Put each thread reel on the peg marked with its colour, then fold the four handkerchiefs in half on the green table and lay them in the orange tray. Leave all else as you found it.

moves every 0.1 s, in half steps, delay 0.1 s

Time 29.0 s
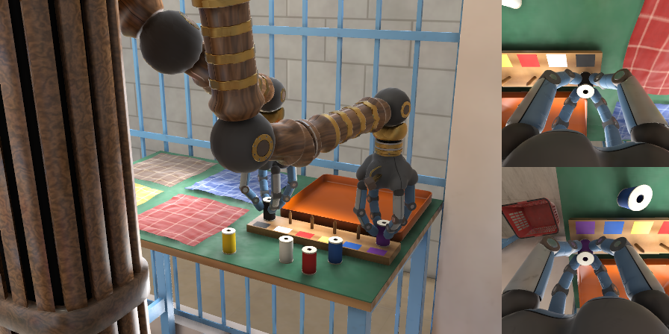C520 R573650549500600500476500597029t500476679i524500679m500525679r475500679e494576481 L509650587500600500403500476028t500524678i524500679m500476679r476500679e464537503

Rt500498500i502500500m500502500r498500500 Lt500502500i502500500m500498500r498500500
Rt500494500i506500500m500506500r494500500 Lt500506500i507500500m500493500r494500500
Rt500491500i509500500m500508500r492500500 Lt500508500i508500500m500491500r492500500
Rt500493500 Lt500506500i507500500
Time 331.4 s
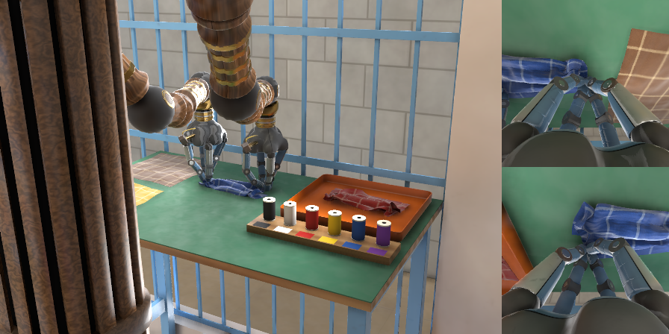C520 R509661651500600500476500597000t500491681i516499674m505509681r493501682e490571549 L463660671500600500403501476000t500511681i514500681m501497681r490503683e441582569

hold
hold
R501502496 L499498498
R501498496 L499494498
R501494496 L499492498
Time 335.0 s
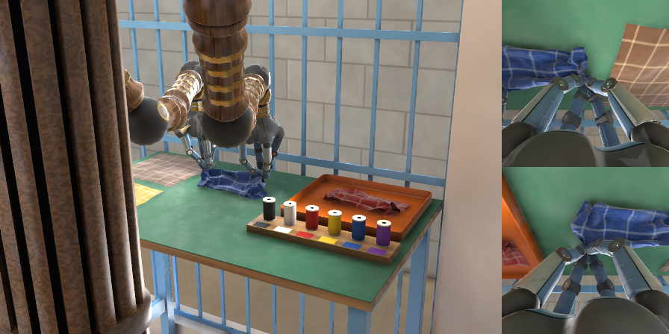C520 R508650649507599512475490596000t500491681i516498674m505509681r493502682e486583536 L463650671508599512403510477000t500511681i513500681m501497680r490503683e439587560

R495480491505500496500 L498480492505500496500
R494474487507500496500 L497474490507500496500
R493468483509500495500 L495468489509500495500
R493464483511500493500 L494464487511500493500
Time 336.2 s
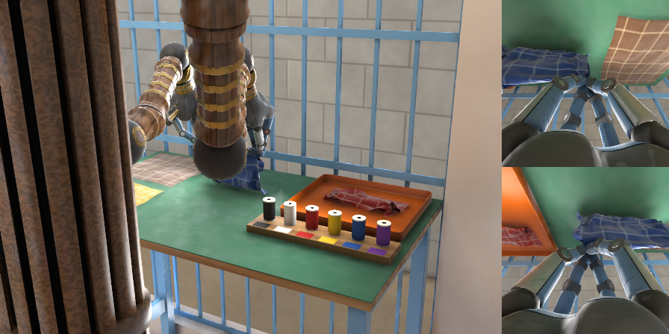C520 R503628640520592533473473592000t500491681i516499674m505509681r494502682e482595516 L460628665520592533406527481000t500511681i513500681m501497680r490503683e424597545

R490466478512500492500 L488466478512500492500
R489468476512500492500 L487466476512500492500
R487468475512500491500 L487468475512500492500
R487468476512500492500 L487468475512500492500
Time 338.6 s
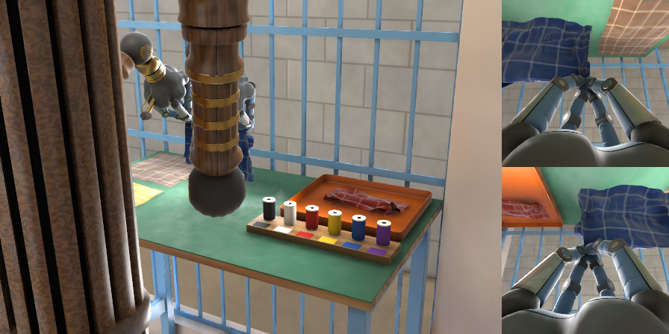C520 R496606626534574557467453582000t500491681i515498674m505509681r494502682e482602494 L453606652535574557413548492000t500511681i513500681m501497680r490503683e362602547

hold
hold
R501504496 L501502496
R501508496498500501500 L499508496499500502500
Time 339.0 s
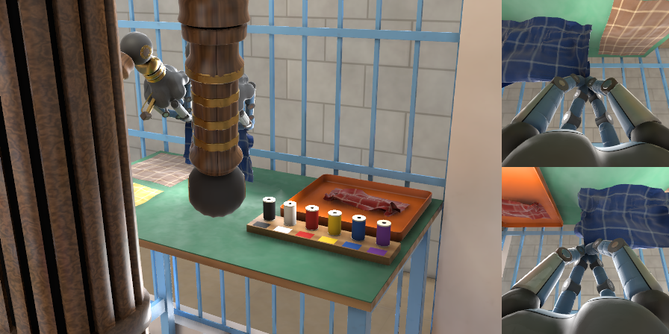C520 R496606626534574557467453582000t500491681i515498674m505509681r494502682e482602494 L453606652535574557413548492000t500511681i513500681m501497680r490503683e362602547

R501514496496500501500 L499514496497500503500
R501520496497500503500 L499520496497500503500
R500526494495500504500 L499524496497500503500
R500528494495500504500 L499528496495500504500e499500504
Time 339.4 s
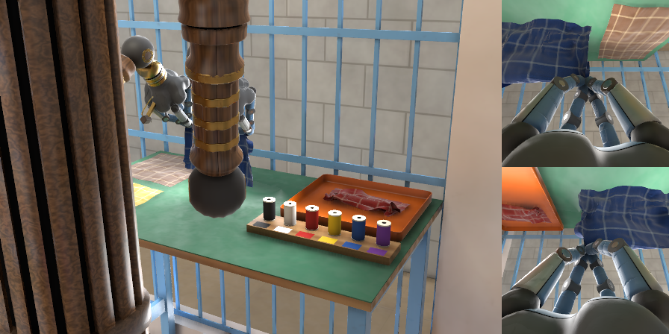C520 R496611626533577555468455583000t500491681i515498674m505509681r494502682e482602494 L452611652533576555411545490000t500511681i513500681m501497680r490503683e362602547

R501530498493500504500 L499530498493500504500
R504530501493500506500 L502530501493500504500
R507528504493500506500 L505530505491500505500
R510528508491500505500 L506528509491500506500
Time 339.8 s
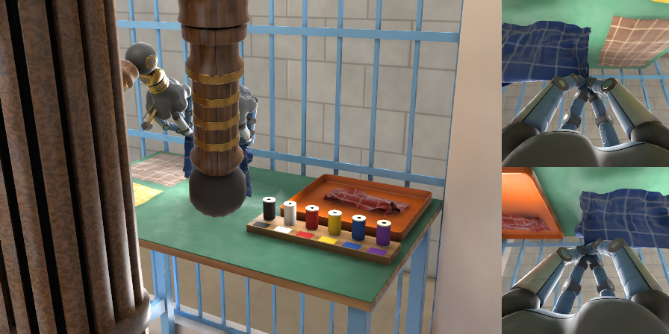C520 R496618626530581550469458586000t500491681i515498674m505509681r494502682e483602495 L453619653531581550410542488000t500511681i513500681m501497680r490503683e366603547

R512526513491500505500 L510526514491500506500
R513526517491500506500 L512524520491500506500
R513524519493500506500 L513524517493500506500
R515520519493500506500 L512524515493498504500e616498470
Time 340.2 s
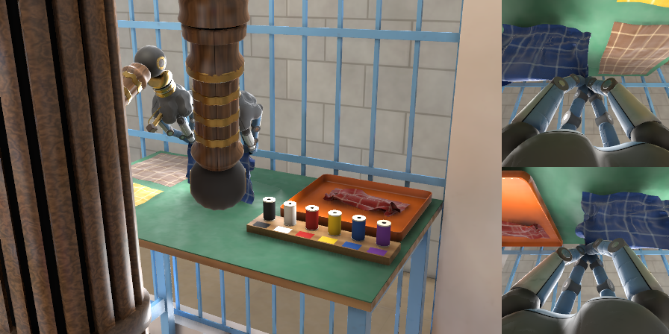C520 R499625630527585545471463588000t500491681i515498674m505509681r494502682e483601501 L455625657528585544408537486000t500511681i513500681m501497680r490503683e386605543

R515522519493500506500 L513520519493498506500
R516522522493500504500e495488535 L515520525495498505500
R517522524493498504500 L519522524495500505500
R515520525493498504500 L517522524493500506500
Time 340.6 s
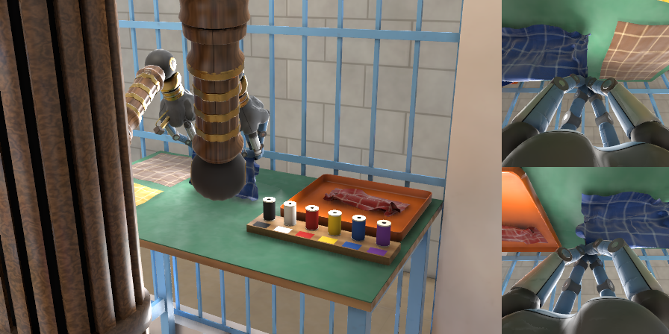C520 R502630636524589540471467590000t500491681i515498674m505509681r494502682e482598508 L458631662525588539407533484000t500511681i513500681m501497680r490503683e410602540

R517522524493500504500 L516520527493498506500
R517522524493500506500 L516520527493498506500
R517522524493500506500 L517520524493500506500
R517522524493500504500 L517522524495500505500
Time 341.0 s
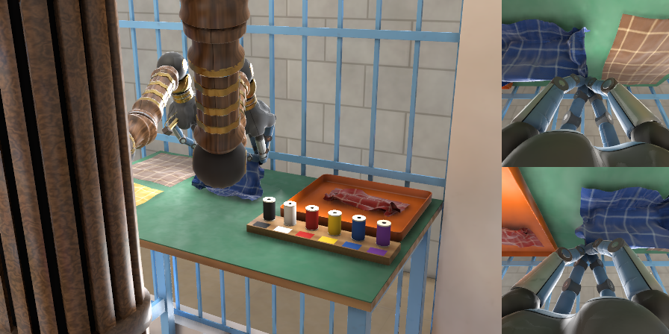C520 R506636642520592534473472592000t500491681i515498674m505509681r494502682e483595516 L462636668521592534406528481000t500511681i513500681m501497680r490503683e425596546

R517520524493500504500 L517520524495498505500
R517520524493500506500 L515520525493498504500
R518518526493500506500 L518518526493500504500e548470539
R518516528493500504500 L518516528493500506500e546468539
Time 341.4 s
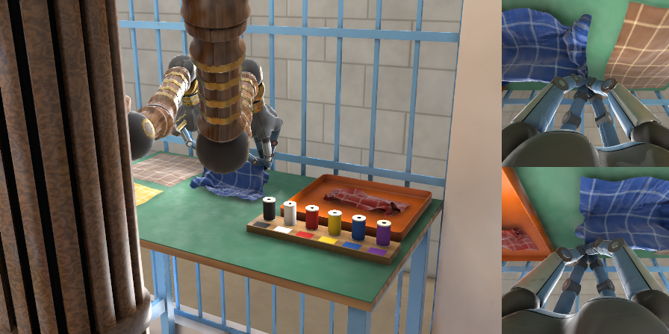C520 R510641648517594528474477594000t500491681i515498674m506509681r494502682e484590525 L466642675518594528405524480000t500511681i513500681m500497680r490503683e434591553

R518514528495500504500 L519514530493500506500e539468543
R520514528495500504500 L519514530493500504500e533468547
R517514524493500506500 L517512524495500504500e529470544
R514512521493500506500 L513512519495500505500
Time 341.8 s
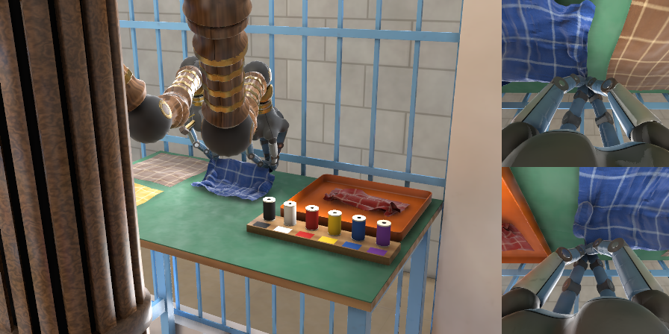C520 R514646655513597522475482595000t500491681i515498674m506509681r494502682e487584535 L470646682514597522404519478000t500511681i513500681m500497680r490503683e442584562

R510514514493500504500 L508514514493498506500
R506516509493500504500 L506516509493498504500
R502516501493500504500 L502516501493500504500
R498516494493500504500 L499516496495500504500
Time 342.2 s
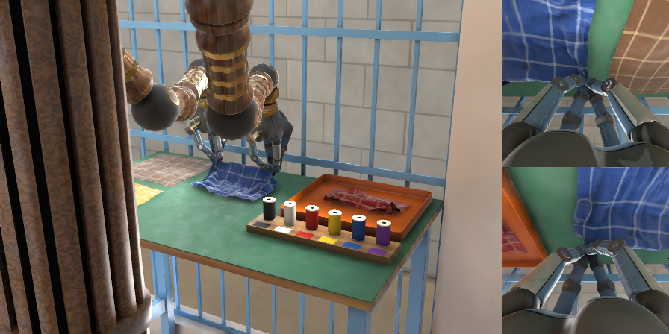C520 R516650657511598517475486596000t500491681i515498674m506509681r494502682e489578542 L471650684511598517404514477000t500511681i513500681m500497680r490503683e444580569

R498516492493500506500 L498516492495500504500
R497514490493500506500 L495516491493500506500
R495514491493500504500 L495514491493500506500
R495514491495500504500 L495514489493500504500
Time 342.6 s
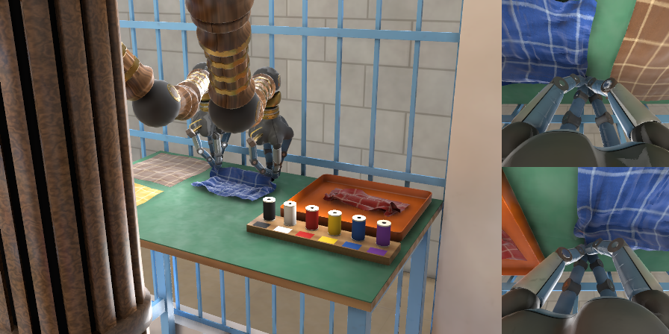C520 R515654656507599511475491596000t500491681i515498674m506509681r494502682e490576545 L470654682507599512403510476000t500511681i513500681m500497680r490503683e444579571

R495512489495500504500 L495512489493500504500
R494512487493500504500 L494510487495500504500
R495510489495500504500 L494510487495500504500
R495508489495500504500 L495508489495500504500
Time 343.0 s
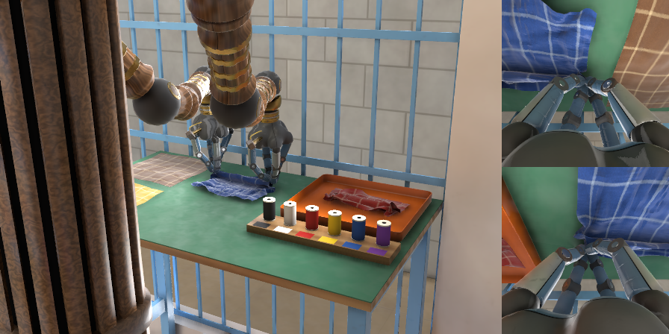C520 R513657654504600507476495597000t500491681i515498674m506509681r494502682e490574546 L469657680504600507403506476000t500511681i513500681m500497680r489503683e444579573

R497504490497500503500 L496504493
R498502492499500502500 L498504494498500501500
L498502494498500501500
hold
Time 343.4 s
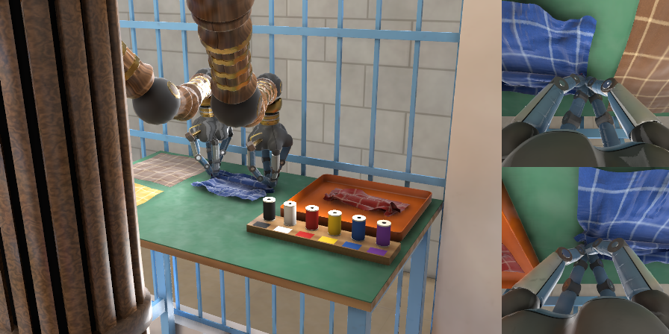C520 R513658652503600505476496597000t500491681i515498674m506509681r494502682e490574547 L468658679503600505403504476000t500511681i513500681m500497680r489503683e444578573

hold
R502494499502500499500 L500492500504500499500
R502488501505500496500 L503488503507500496500
R502482501511500493500 L505482505511500493500
R505478503514500492500 L506478507512500492500
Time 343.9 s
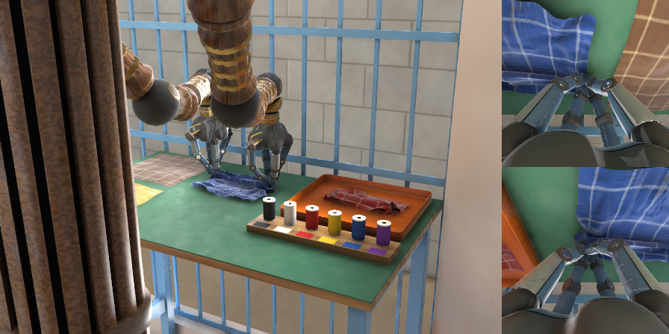C520 R513656653505600508475494597000t500491681i515498674m506509681r494502682e489576544 L469657680505600508403507476000t500511681i513500681m500497680r489503683e443580571

R505476505514500492500 L506476507514500492500e502506485
R506478507514500492500 L506476509514500492500
R506482509514500492500 L509480512514500492500
R509488510512500492500 L510488514512500492500
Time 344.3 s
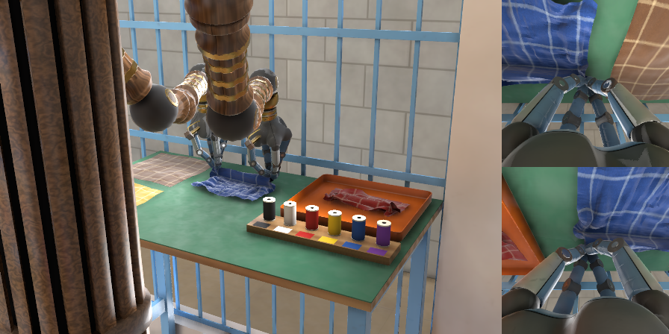C520 R515651656512597520475484595000t500491681i515498674m506509681r494502682e488581538 L471651683512597520404517478000t500511681i513500681m500497680r489503683e443582566

R511492516511500493500 L511494518511500493500
R512496520511500493500 L512498520511500493500
R513498519511500493500 L514498521511500493500
R513500517511500495500 L512498520511500495500
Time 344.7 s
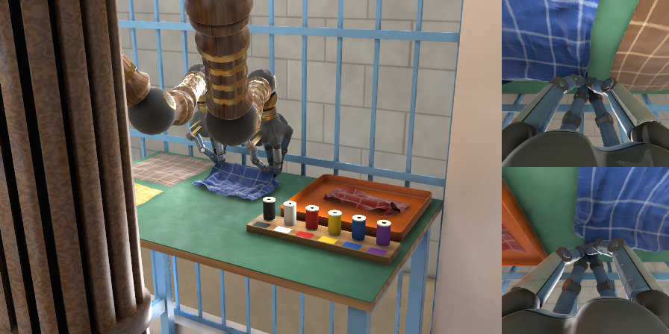C520 R517651660516595527474478594000t500491681i515498674m506509681r494502682e488582538 L474651688517595527405523479000t500511681i513500681m500497680r489503683e442583566

R511504516509500495500 L511500516509500495500
R509508510507500496500 L509506510507500496500
R505512505 L506514507
R504518501 L502518501
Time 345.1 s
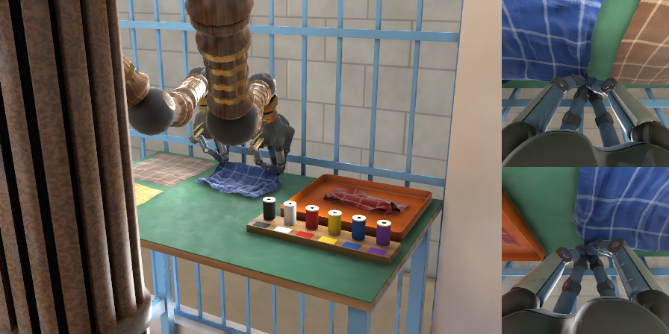C520 R519652664519593532473474593000t500491681i515498674m506509681r494502682e489582538 L476652692519593532406526481000t500511681i513500681m500497680r489503683e441583567

R502518501 L502518501
R502518499 L502518501
R502514499 L500514500e506494509
R502510499 L499508498e506494507
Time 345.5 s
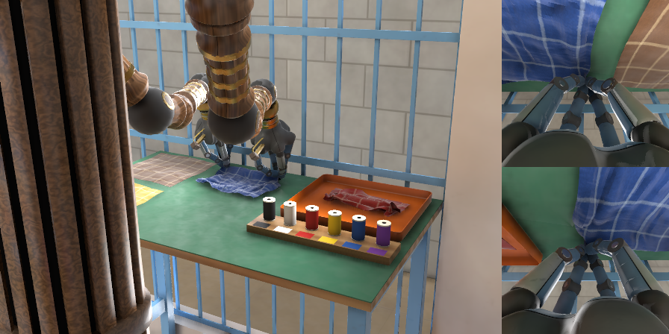C520 R520657664519593532473474593000t500491681i515498674m506509681r494502682e489581539 L477657693519593532406527481000t500511681i513500681m500497680r489503683e441583568

L501504498e502494508
hold
hold
hold
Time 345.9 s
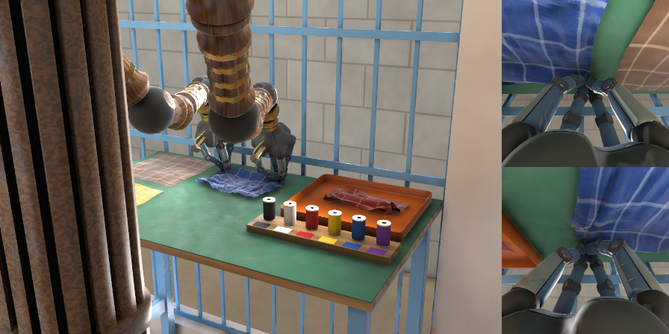C520 R520658665519593532473473593000t500491681i515498674m506509681r494502682e489581539 L477658693520593532406527481000t500511681i513500681m500497680r489503683e441583568

Rt500530479i477502484m495461471r543498469 Li461500470m500536474r542497468
Rt500515489i489502492m496476482r527498482 Lt500484488i476500483m500522484r526497480
Rt500489496i512502501m496508495r494498495 Lt500511497i509500497m500491496r495497493
Rt500470499i528502505m496532498r465498497 L499496498t500528499i527500499m500461499r471497497
Rt500466499i531502506m494537499r463498497 Lt500530500i527500500m499459499r471497500
Rt500478500i521501504m496533501r469500498 Lt500522500i524500501m499471501r473499501
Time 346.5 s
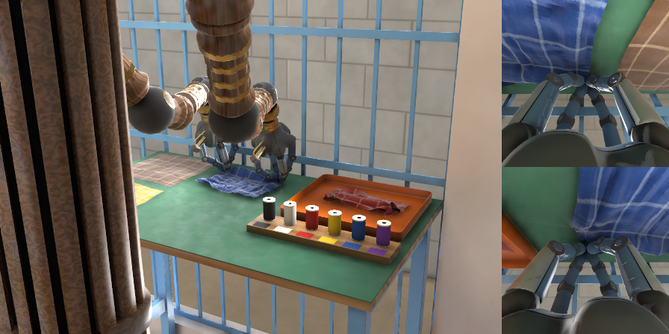C520 R520658665519593532473474593034t500472679i531500676m503525677r478500679e489581539 L477658693520593532406527481031t500530679i528500678m501479678r475501678e441583568

Rt500490500m498514501r484500500 L499498498t500510499i512500500m500485500
Rt500497500i502500500m500503501r494500500
Rr498500501 Lt500501500m500496500
hold
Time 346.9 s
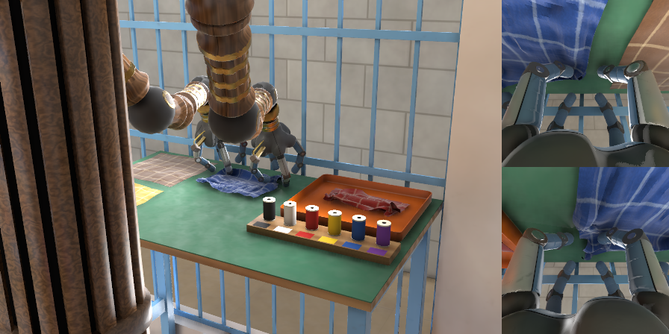C520 R520658665519593532473474593071t500456679i545500679m500546679r455500678e489581539 L477658693520593532406527481069t500545679i545500679m500456679r456500679e441583568

Rm500499500
R502496499
L500496500
R502496499
L500496500
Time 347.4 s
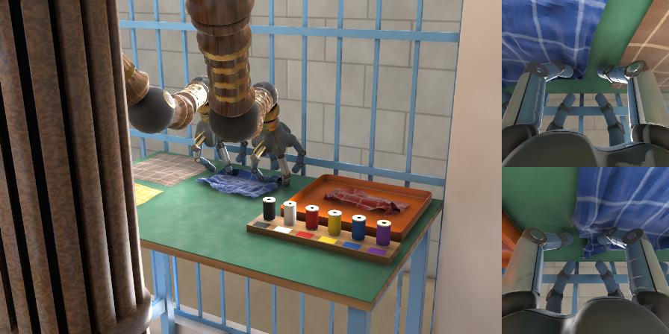C520 R520658665519593532473474593070t500456679i545500679m500545679r455500679e490580540 L477658693520593532406527481069t500545679i545500679m500455679r456500679e441582568

R502496499 L500496500
L500496500
R502496499 L502496499
R504496499 L502496499
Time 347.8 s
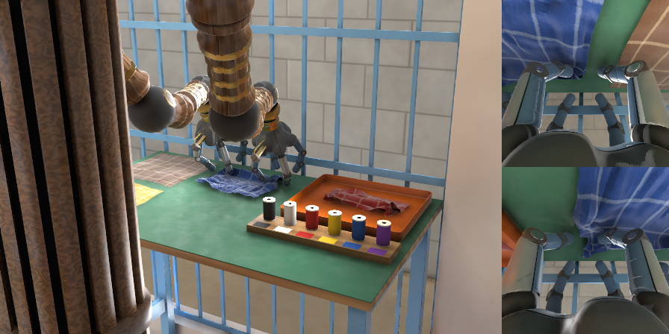C520 R521657665519593532473474593070t500456679i545500679m500545679r455500679e490580540 L477657694519593532406527481070t500545679i545500679m500455679r456500679e442582569

R503490497498500501500 L500490500498500501500
R502484493495500504500 L498484499495500504500
R504476493491500505500 L496476499493500504500
R506472490489502507500 L493472498489500507500
